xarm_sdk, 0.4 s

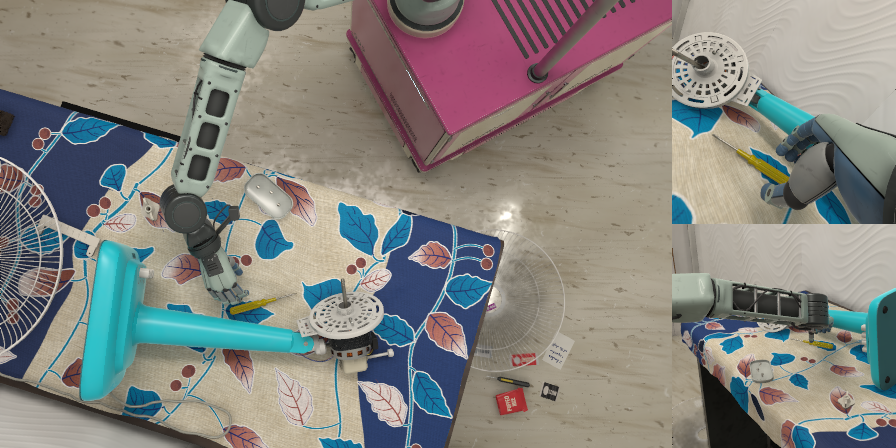R 964 354 69, -12 35 -93, 22 92 32, 35, tips 13 16 104, 18 62 105, 3 65 105, -11 64 102, -23 65 92. Camera 784 449 1352, -4 -9 -100, -88 47 0
arm.set_servo_cartesian([964.2, 353.8, 68.8, 161.3, -10.8, 170.4])
arm.set_gripper_position(369)
arm.move_thumb(12.6, 15.8, 104.3)
arm.move_index(17.8, 62.1, 105.5)
arm.move_middle(3.1, 64.6, 105.1)
arm.move_ring(-10.7, 64.1, 102.0)
arm.move_little(-23.3, 65.1, 91.9)

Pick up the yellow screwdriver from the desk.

arm.set_servo_cartesian([966.1, 359.6, 62.7, 160.8, -10.7, 170.5])
arm.set_gripper_position(272)
arm.move_thumb(12.6, 20.1, 103.8)
arm.move_index(17.8, 58.0, 105.0)
arm.move_middle(3.2, 61.6, 105.1)
arm.move_ring(-10.7, 61.4, 102.0)
arm.move_little(-23.2, 62.5, 91.8)
